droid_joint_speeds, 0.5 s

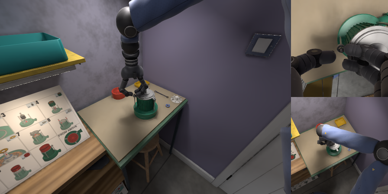R joints 138 18 -126 114 -55 33 -101, 665 -27 167, 0 0 -100, 22 -97 0, 12, tips 0 -18 158, 15 17 160, -15 16 159. Torso joints 524. Base. Head -8 36. Camera 142 -16 534, 80 -12 -59, -15 -99 0

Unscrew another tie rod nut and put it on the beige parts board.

[-0.14, 0.05, 0.18, -0.03, -0.20, -0.06, 1.81, 0.92, 0.000, 0.000, 0.000, 0.000, 0.000, 0.000, 0.000, -0.001, 0.002, 0.002, 0.000, 0.000, 0.000, 0.00, 0.00]
